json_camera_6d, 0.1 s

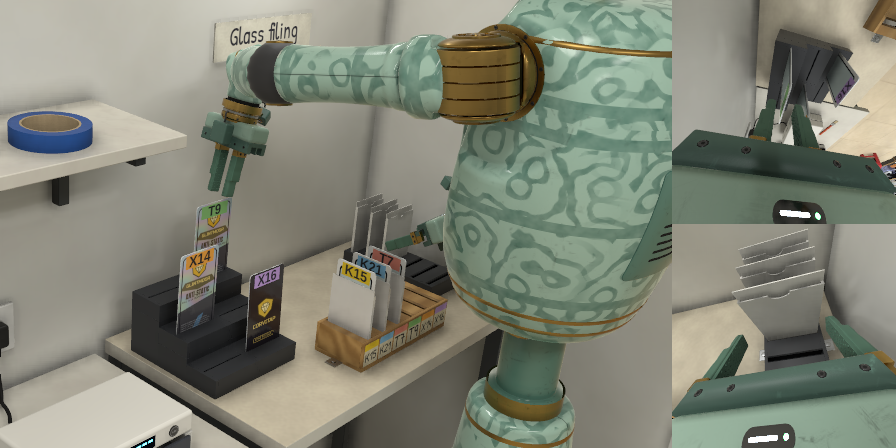R 152 29 2042, -72 24 65, 61 -24 76, 110. L -200 -64 1682, -27 95 16, 77 31 -55, 24. Base. Camera 875, 10 -92 -38
{"right": {"position": [0.152, 0.029, 2.042], "rotation": [-0.339, -0.941, -0.026, 0.608, -0.240, 0.757], "gripper": 0.110}, "left": {"position": [-0.200, -0.064, 1.682], "rotation": [0.576, 0.021, 0.817, 0.773, 0.313, -0.552], "gripper": 0.024}, "base": [0.000, 0.000, 0.000]}

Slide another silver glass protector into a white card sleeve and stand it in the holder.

{"right": {"position": [0.151, 0.026, 2.049], "rotation": [-0.333, -0.943, -0.017, 0.627, -0.235, 0.743], "gripper": 0.110}, "left": {"position": [-0.199, -0.065, 1.682], "rotation": [0.576, 0.021, 0.818, 0.773, 0.313, -0.552], "gripper": 0.024}, "base": [0.000, 0.000, 0.000]}
